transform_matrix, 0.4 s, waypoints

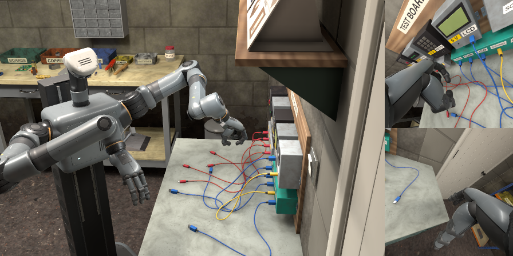R 503 -50 241, 0 0 -100, 100 0 0, 96, tips 17 -13 122, 29 106 123, 6 107 125, -18 107 121. L 470 425 220, -15 -2 -99, -23 -97 5, 9, tips 17 -29 108, 26 -64 109, 6 -44 75, -13 -40 67. Base. Camera 1475 -568 1002, -70 55 -45, 63 78 -3
right matrix: 0.000 1.000 0.000 0.503 1.000 0.000 0.000 -0.050 0.000 0.000 -1.000 0.241; gripper: 0.096; thumb: 0.017 -0.013 0.122; index: 0.029 0.106 0.123; middle: 0.006 0.107 0.125; ring: -0.018 0.107 0.121
left matrix: 0.962 -0.230 -0.147 0.470 -0.236 -0.972 -0.020 0.425 -0.139 0.054 -0.989 0.220; gripper: 0.009; thumb: 0.017 -0.029 0.108; index: 0.026 -0.064 0.109; middle: 0.006 -0.044 0.075; ring: -0.013 -0.040 0.067
base: 0.000 0.000 0.000

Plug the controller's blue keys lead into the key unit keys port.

right matrix: 0.000 1.000 0.000 0.503 1.000 0.000 0.000 -0.049 0.000 0.000 -1.000 0.241
left matrix: 0.815 -0.545 -0.197 0.495 -0.551 -0.834 0.032 0.391 -0.181 0.082 -0.980 0.221; index: 0.025 -0.064 0.109; ring: -0.013 -0.040 0.066
base: 0.000 0.000 0.001
